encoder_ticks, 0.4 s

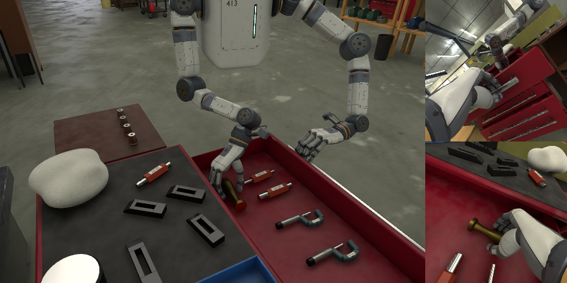R joints 13 2 -35 80 -32 -86 118, 461 -119 21, 34 9 -94, 26 -97 0, 42, tips 15 18 124, 21 75 125, 4 75 125, -13 76 122, -27 78 109. L joints 45 49 -107 59 20 64 28, 369 149 44, 19 -65 -74, -19 71 -67, 9, tips 17 -41 123, 24 -65 125, 5 -65 125, -12 -66 121, -27 -60 109. Torso joints 640. Camera 1109 -291 626, -83 15 -54, 19 98 -2
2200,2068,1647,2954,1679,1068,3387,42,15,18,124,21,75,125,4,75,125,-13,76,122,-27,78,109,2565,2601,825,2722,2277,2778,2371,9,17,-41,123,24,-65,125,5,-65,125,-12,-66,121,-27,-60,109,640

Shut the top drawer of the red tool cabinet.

2225,2106,1616,3063,1728,966,3351,42,15,18,124,21,75,125,4,75,125,-13,76,122,-27,78,109,2565,2603,825,2723,2277,2778,2372,0,23,-76,103,20,-36,112,5,-49,118,-12,-60,119,-27,-61,109,639
